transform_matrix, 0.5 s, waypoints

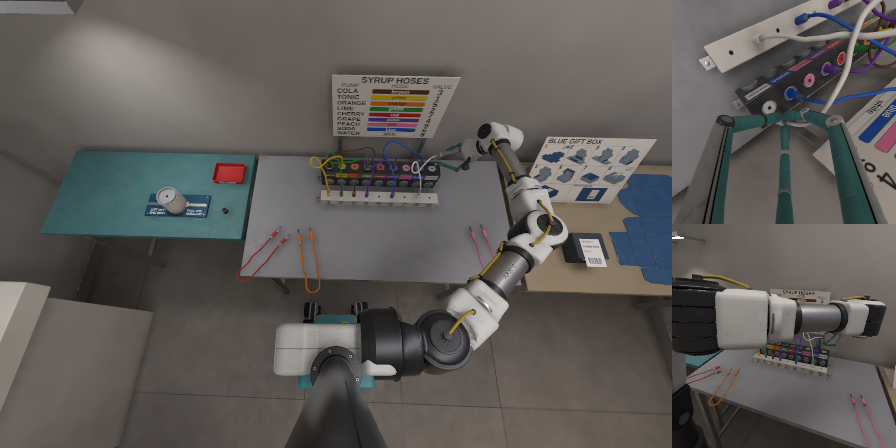R 713 -428 177, 30 43 -85, 76 43 48, 8, tips 0 -10 198, 8 0 198, -11 8 200. Base. Head 0 68. Camera 34 -12 1169, 37 1 -93, 0 -100 -1
matrix: -0.573 0.762 0.302 0.713 0.796 0.430 0.426 -0.428 0.195 0.484 -0.853 0.177; gripper: 0.008; thumb: 0.000 -0.010 0.198; index: 0.008 0.000 0.198; middle: -0.011 0.008 0.200
base: 0.000 0.000 0.000
head: 0.001 1.186

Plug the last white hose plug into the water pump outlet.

matrix: -0.458 0.811 0.366 0.712 0.867 0.315 0.387 -0.427 0.198 0.494 -0.847 0.177; gripper: 0.000; thumb: 0.000 -0.003 0.196; index: -0.004 -0.003 0.194; middle: 0.003 -0.002 0.194
